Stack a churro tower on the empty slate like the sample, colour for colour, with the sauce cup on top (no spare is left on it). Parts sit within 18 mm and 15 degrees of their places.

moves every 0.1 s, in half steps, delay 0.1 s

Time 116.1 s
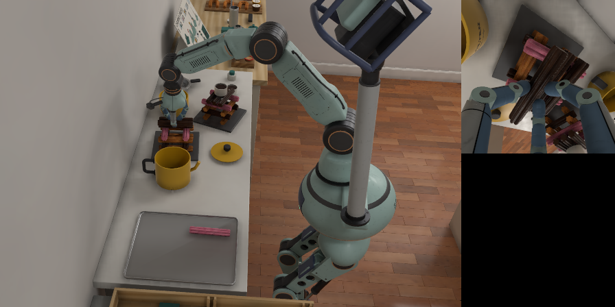C538 R460752622500598522499478598021t500479646i515510646m486510646e536655586

hold
hold
R499518498
R499534498
R499534498
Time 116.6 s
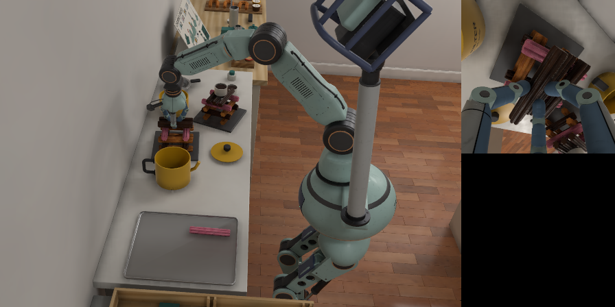C538 R460754623499598522499478598021t500479646i515510646m486510646e535656586

R500524500
R500512500t500502499i500499499m501498499
R500504500t500499500i503501500m497501500
Rt500497500i506502501m494502501
Rt500497500i506502501m493502501
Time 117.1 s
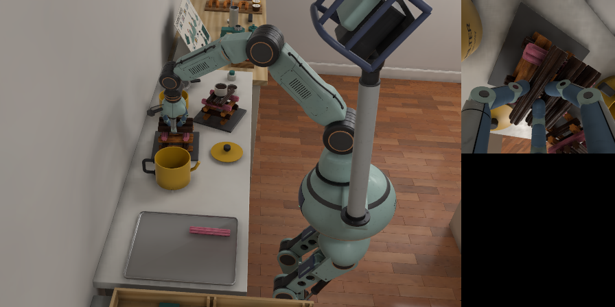C538 R460759622499598522499478598023t500478646i516510646m485510646e533658587

Rm494502501
R500498500m497501500
R501478502m499501500
R502454506t500494500i505503500m495503500
R512436526502504501500t500482500i515509500m485509500
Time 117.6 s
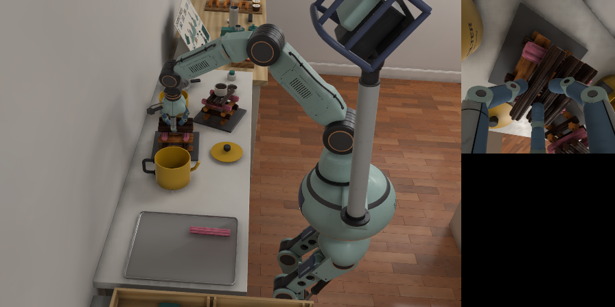C538 R460754623499598522499478598035t500475646i522512646m478513647e535656586

R525432549503506503500
R535440569502510506500
R544454583502512508500
R546466590504514507500
R547472594504514507500
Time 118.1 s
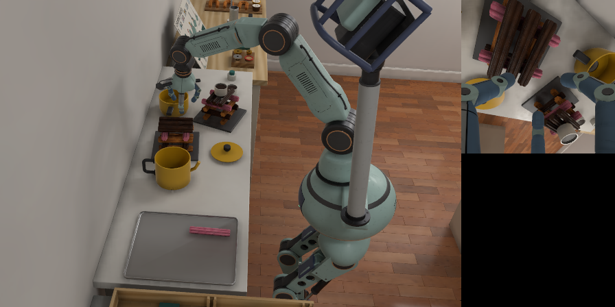C538 R470739642496597525509476597068t500458646i536521647m464521647e545649591

R549482594504514507500
R550488596505514509500
R550492596505514509500
R550496598503514510500
R550500598503514510500
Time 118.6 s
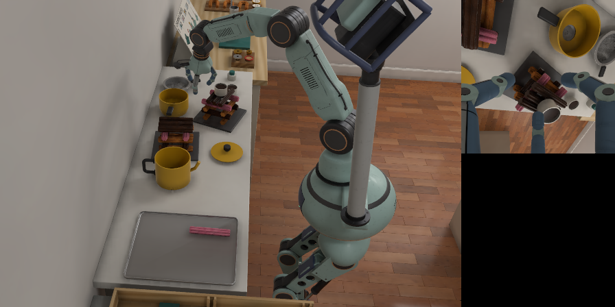C538 R482736665492596528522474594068t500458646i536521647m464521647e550647598

R550504596505514509500
R549508594505514509500
R552514595505514509500
R552518595503514510500
R550520596503512510500
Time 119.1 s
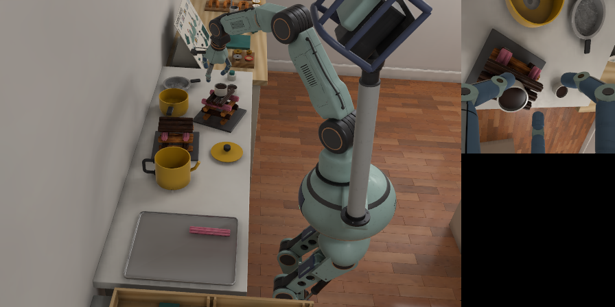C538 R496738692487594532537475589068t500458646i536521647m464521647e555650609

R549528592503512510500
R549534592503514510500
R548540588503514510500
R546548584503512510500
R542560577502510508500
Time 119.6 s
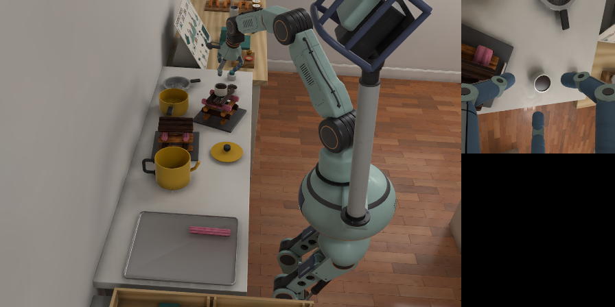C538 R508747716483592535549478584068t500458646i536521647m464521647e558658623

R537570568502510508500
R528580552504508505500
R519580534503506503500
R510572518
R504554505
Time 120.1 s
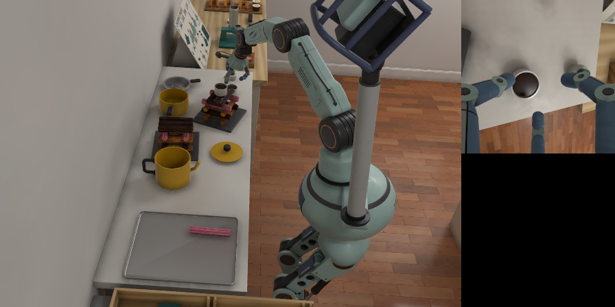C538 R516767731481591537556479580068t500458646i536521647m464521647e560672637

R502530499
hold
hold
hold
R501524496
R502548493
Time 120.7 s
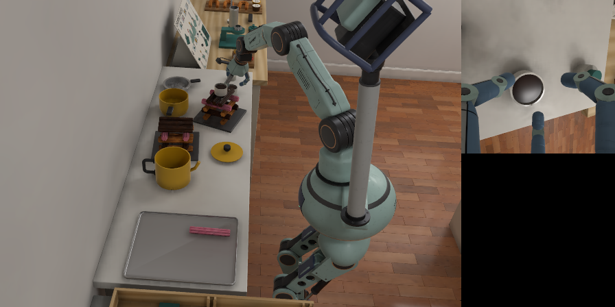C538 R516772732481591538556479580068t500458646i536521647m464521647e559676639

R503550495
R501538498
R501522498
hold
R500504500
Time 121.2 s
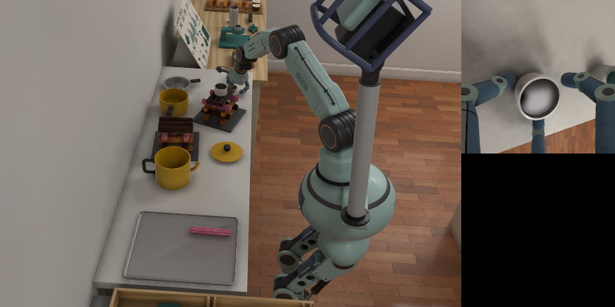C538 R516782731481591538556479580067t500458646i536521647m465521646e558680641

Rt500505500i495497500m504496500
Rt500503500i498499500m501498500
Rt500504500i494497499m505496499
Rt500508499i490494498m510493498
R500500500t500509498i488493497m512493497
